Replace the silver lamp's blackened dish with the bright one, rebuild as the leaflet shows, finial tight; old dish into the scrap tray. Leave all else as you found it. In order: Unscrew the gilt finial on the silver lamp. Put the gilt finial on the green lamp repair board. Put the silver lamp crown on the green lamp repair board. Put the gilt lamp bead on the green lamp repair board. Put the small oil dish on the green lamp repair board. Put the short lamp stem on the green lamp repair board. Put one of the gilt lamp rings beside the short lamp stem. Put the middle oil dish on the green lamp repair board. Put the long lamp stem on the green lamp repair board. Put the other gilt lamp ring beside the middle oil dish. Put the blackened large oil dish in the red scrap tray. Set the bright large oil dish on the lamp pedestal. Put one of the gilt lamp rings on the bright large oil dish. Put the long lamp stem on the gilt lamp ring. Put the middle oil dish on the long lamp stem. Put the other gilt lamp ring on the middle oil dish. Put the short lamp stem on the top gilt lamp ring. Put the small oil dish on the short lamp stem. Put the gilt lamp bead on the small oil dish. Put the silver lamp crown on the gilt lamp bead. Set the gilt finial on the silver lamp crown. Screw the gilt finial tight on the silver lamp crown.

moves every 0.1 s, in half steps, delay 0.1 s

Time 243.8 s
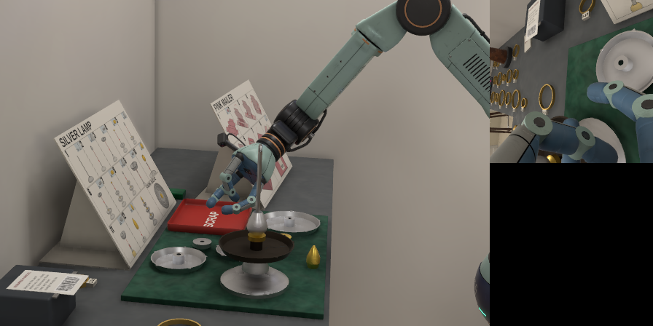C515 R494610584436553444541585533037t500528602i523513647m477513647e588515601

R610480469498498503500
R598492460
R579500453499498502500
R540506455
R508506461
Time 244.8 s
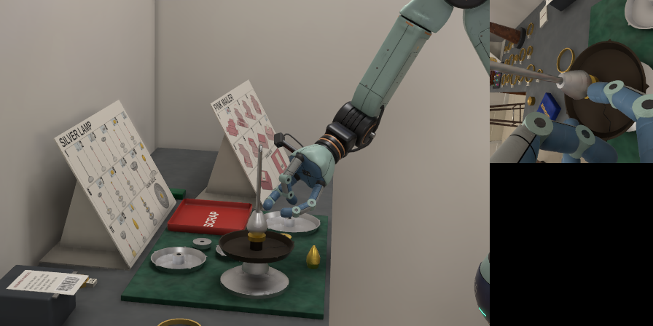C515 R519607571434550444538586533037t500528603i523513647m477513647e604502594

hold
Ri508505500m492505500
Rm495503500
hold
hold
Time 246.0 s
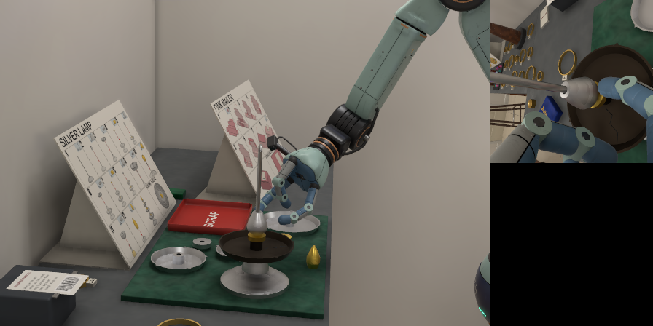C515 R514608567435550443538586533052t500528602i532518647m467519647e602503593

R475524479
R489518492
R497510498
hold
hold
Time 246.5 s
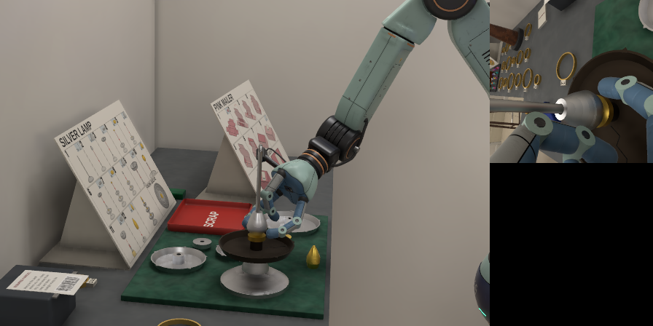C515 R510613563435550443538586533052t500528602i532518647m467519647e595507592

hold
Ri491495500m508496500
Rm510495500
hold
hold
Ri494497498m505497499
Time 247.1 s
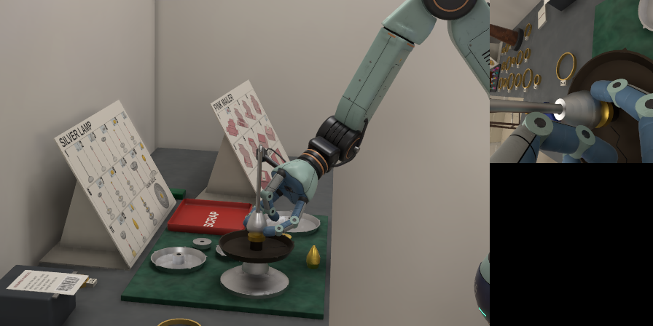C515 R510613563435550443538586533042t500528602i526514648m474515647e595507592

Ri491497497m507496498
Ri489496496m509495497
Ri487496495m511495496
Ri486496495m512496495
Ri485497495m514497495
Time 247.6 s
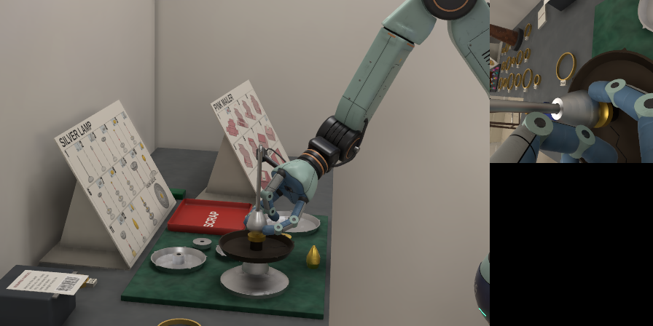C515 R510613563435550443538586533039t500528603i524513646m475512647e595507592

hold
hold
R503492500
R503480500
R502460501
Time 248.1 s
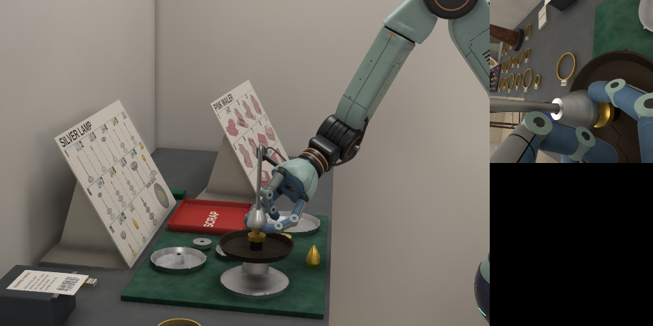C515 R510612563435550444538586533039t500528602i525512646m476512647e596507592

R502442501
R502428501
R502418501
R502414501
R502414501
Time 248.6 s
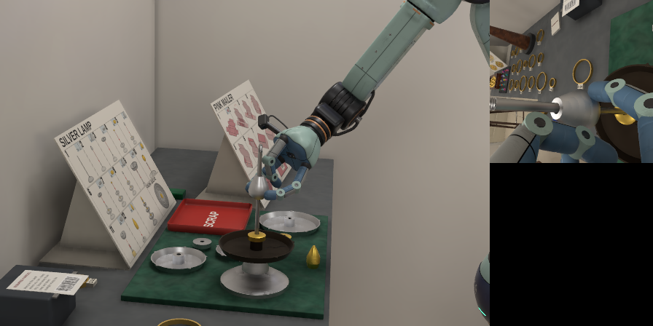C515 R510594563435550443538586533039t500528602i525512646m476512647e608499590

R502414501
R502412501499500502500
R502418501
R502424501
R502440501
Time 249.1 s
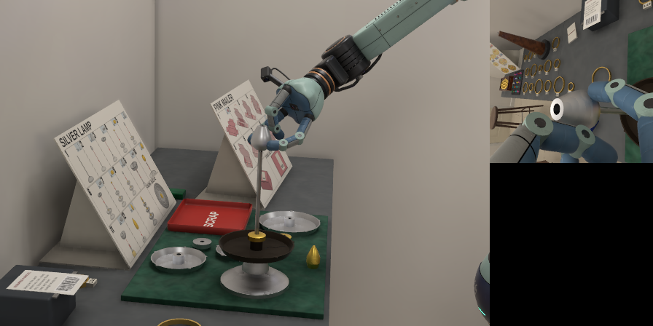C515 R510571563434550443538587532039t500528603i524512646m476512646e623493588

R500458500
R497478500
hold
hold
hold
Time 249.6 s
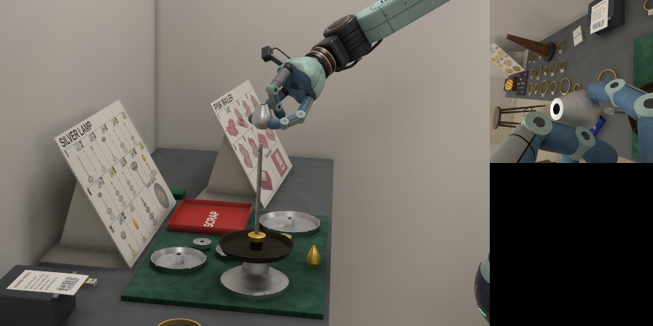C515 R510563563434550443538587532039t500528603i524512646m476512646e627491588

R515504513
R533512529
R546528546
R553546556
R552564558501500498500
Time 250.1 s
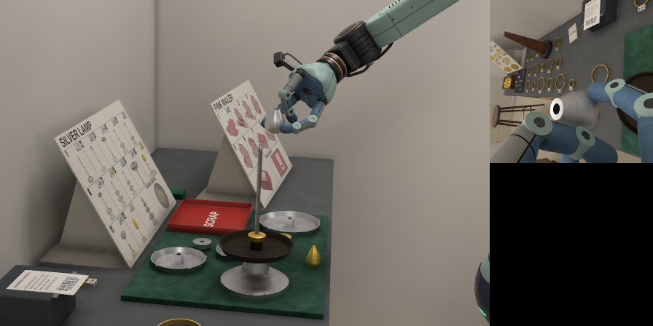C515 R518568571434549443538587532039t500528602i524512646m476512646e630491588

R549576558
R544582555
R540588554501498498500
R535590550502498497500
R533592546
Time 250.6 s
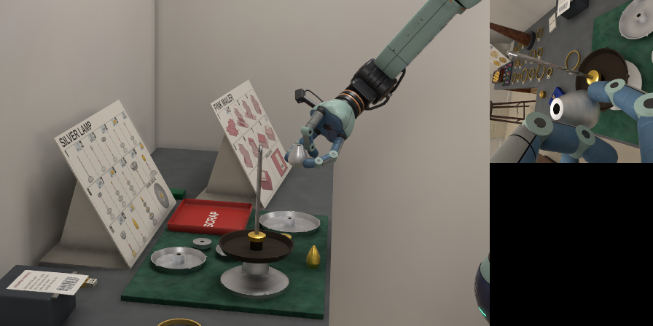C515 R530589586435550443538587533039t500528602i524512646m476512646e624493593

R533596544
R529598541
R526598539501500498500
R523600537
R519600531
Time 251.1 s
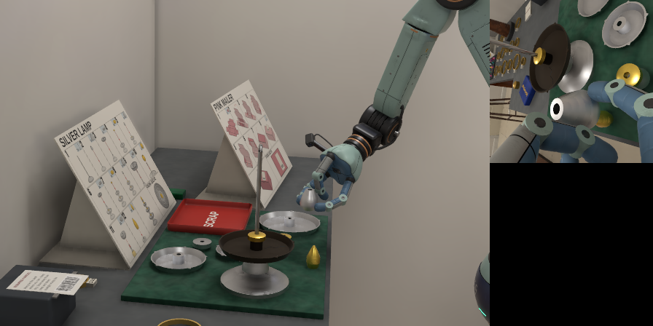C515 R538615597435551443538586533039t500528603i524512646m476512646e607503607

R514596525
R509580514
R506562505
R502542501
R500524500
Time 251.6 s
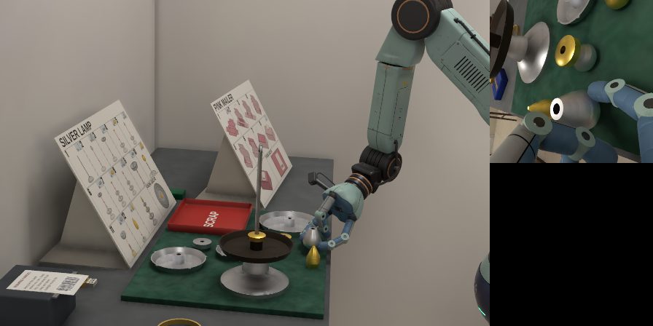C515 R541637602435551443539586533039t500528602i524512646m476512646e593519622

R500510500501500498500
hold
hold
Ri509505500m493504500
Ri514508499m487508499
Rm486508499
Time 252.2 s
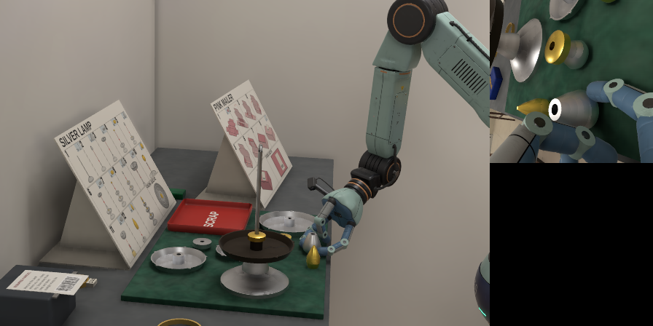C515 R541639602436552444539586534039t500528602i524511646m475511646e591522623

Ri509506500m491506500
Ri501503501m501502501
Ri496502502m507500502
Ri492501503m512499502
Ri488501502m515498501
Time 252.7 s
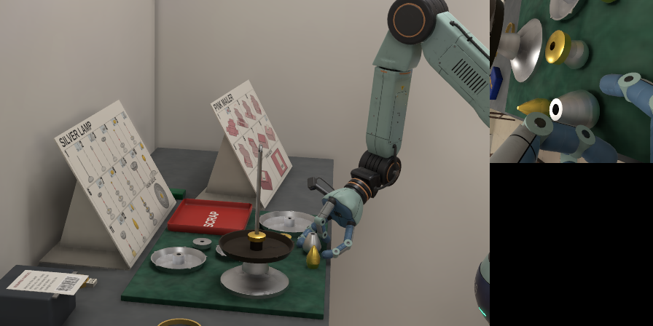C515 R541639602436552444539586534055t500528602i535517646m465517647e591522623

Ri487501501m513499500
Ri490502499m507499499
Ri497503498m497500498
Ri503504496m489500496
Ri510506496m486499496
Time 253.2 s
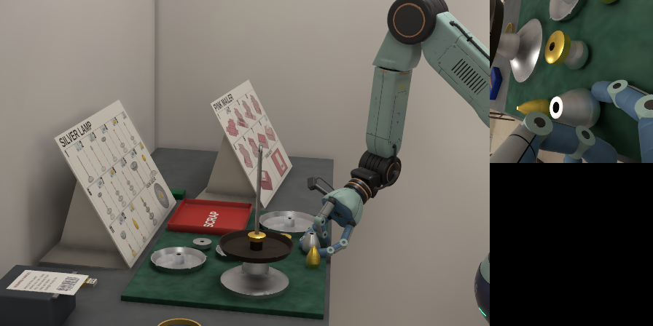C515 R541639602435552444539586534041t500528603i525516648m477515647e591522623

Ri511503496m486501497
Ri516504498m497501501
R500500500i514502502m503502503
Ri506499504m506501503
Ri492495504
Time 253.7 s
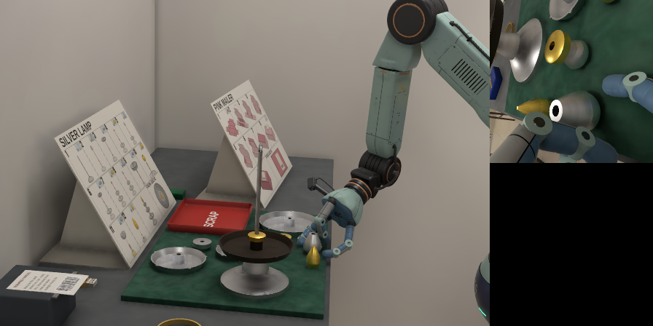C515 R541639602436552444539586534058t500528602i539518643m464516645e591522623

Ri488499504
Ri485500503m502500500
R502492501i492500500m502500500
R503476502i494502498m501500500
R506454505i500501498
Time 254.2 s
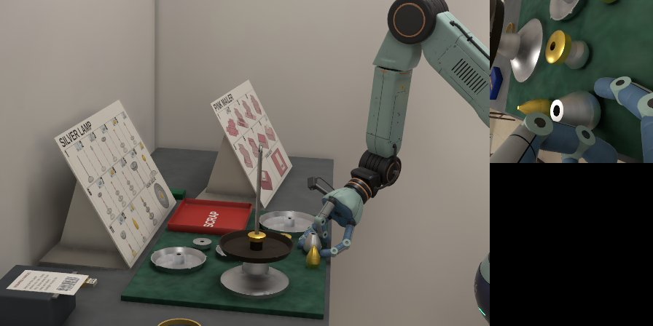C515 R541639602436552444539586534048t500528602i528516648m469516647e591521623

R508430506i503501499m500501500
R504418498i504501500
R495422479
R482434457499500502500m499501500
R464450434i501500500
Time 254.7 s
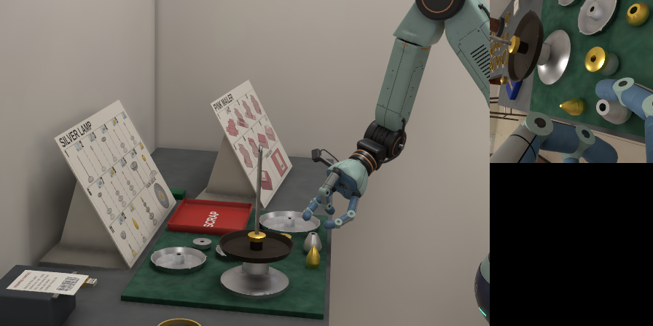C515 R542621601436552444539585534049t500528603i530518647m470517647e603507614

R451466422499500502500
R440480416
R437490420499500502500
R438496425498500503500
R445498440
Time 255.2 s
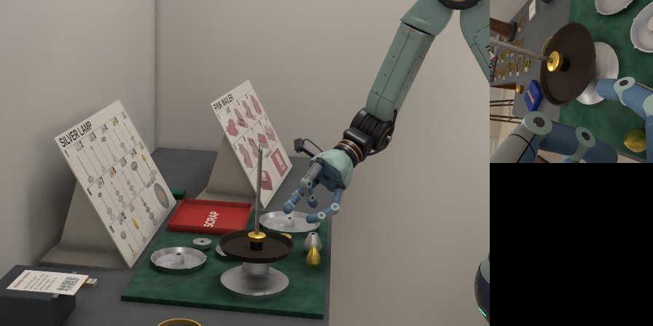C515 R529612581435551444539586534050t500528602i530518647m469517647e604502600

R456500458
R473502476
R488500489
hold
hold
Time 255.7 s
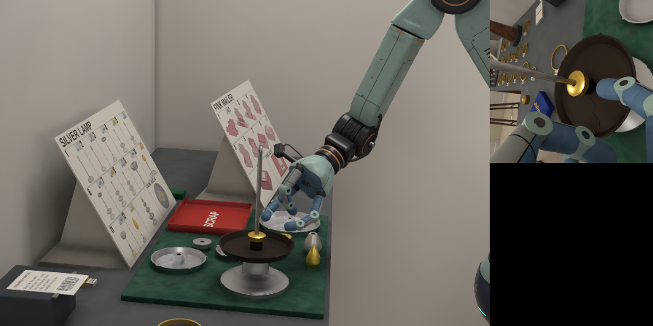C515 R519612571435550443538587533050t500528602i531518647m469517647e600504595

hold
Ri499499500m502499500
hold
hold
Rm501500500
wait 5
R485504487
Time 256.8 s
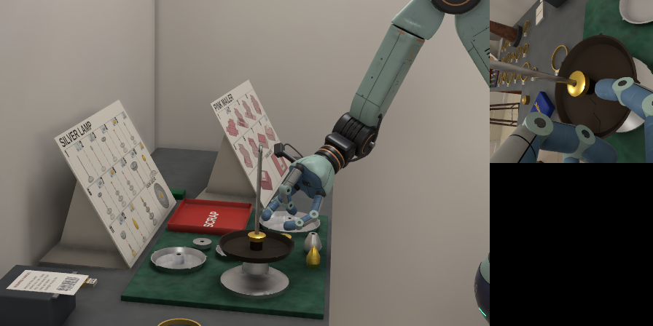C515 R519612571434550443538587533048t500528603i530517647m471517647e600504595

R468508472
R462518467
R464524468
R475524479
R489518492
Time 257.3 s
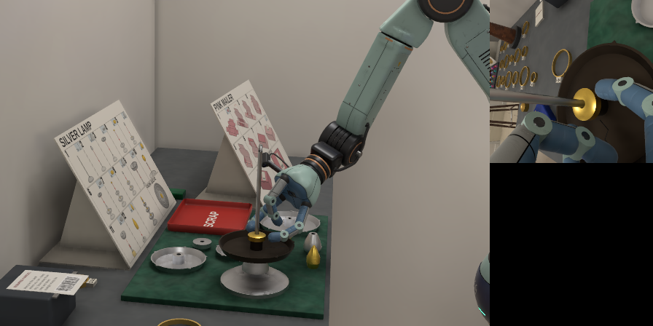C515 R511616564435550443538587533048t500528603i530517647m471517647e594508593

R497510498
hold
hold
Ri492496500m508495500
hold
Rm507496500
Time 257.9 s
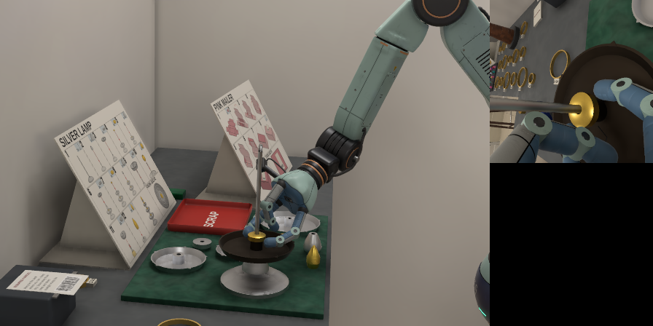C515 R510618563434550443538587533043t500528602i526515647m474515647e592510593

hold
Ri496498500m503499500
Ri494497499m505499499
Ri493497499m506498498
Ri492497498m508498497
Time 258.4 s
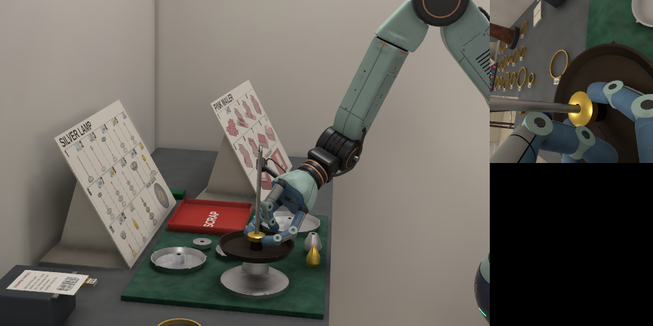C515 R510618563434550443538587533037t500528602i523512647m477513647e592510593

Ri491497497m509498496
Ri490498496m509498496
hold
hold
R502492501
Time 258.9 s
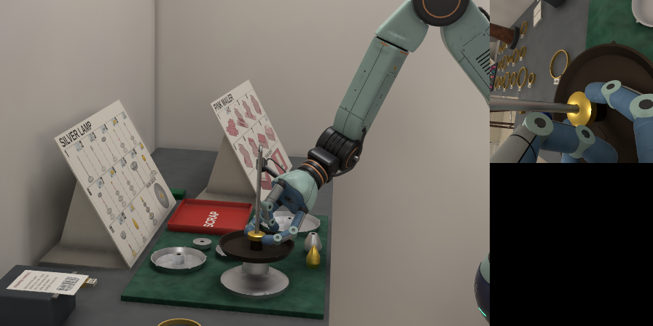C515 R510618563434550443538587533036t500528603i522511647m478512646e592510593

R502478501
R502456501
R502438501
R500422500
R500416500
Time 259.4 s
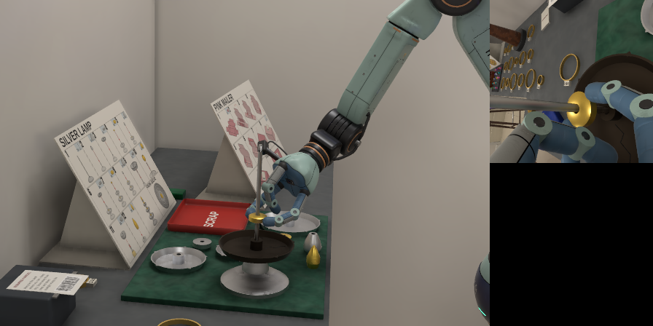C515 R510607563434550443538587533036t500528603i522511647m478512646e598505592

R500410500
R499408502
R502410501
R502414501
R499414502
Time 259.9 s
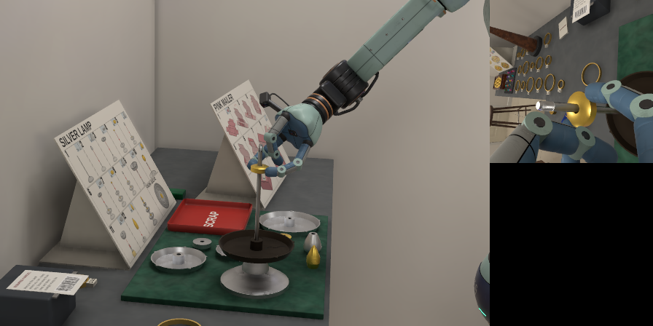C515 R510583563435550443538587533036t500528602i522511647m478512646e615496589

R500418503
R502434501
R500456500
R498480499
hold
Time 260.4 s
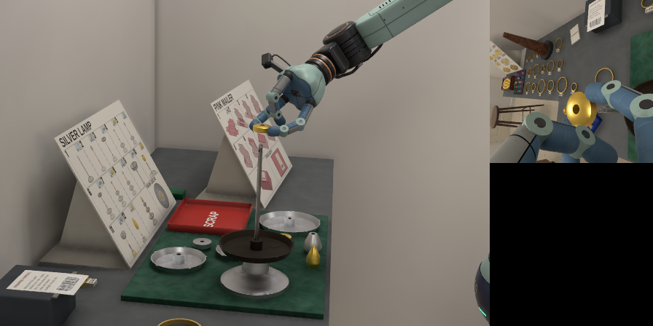C515 R511566564435550443538586533036t500528602i522511647m478512646e626492588

hold
R500500500
R497498500
R484494508
R467494518
R446506530
